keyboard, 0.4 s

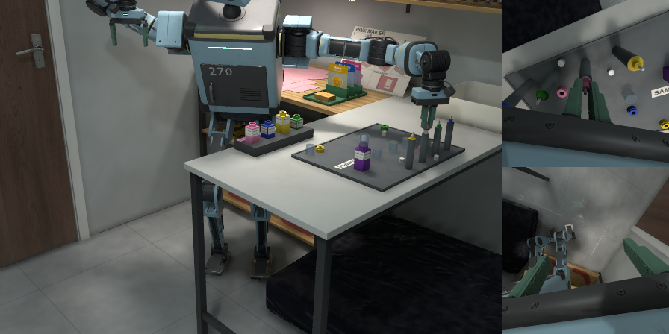R -449 398 2092, 0 100 0, -99 0 16, 110. L 577 594 1733, 0 100 0, -99 0 -15, 11. Base. Camera 736, 0 40 92, 100 0 0

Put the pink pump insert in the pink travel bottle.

L> a19 r82 w3 x3
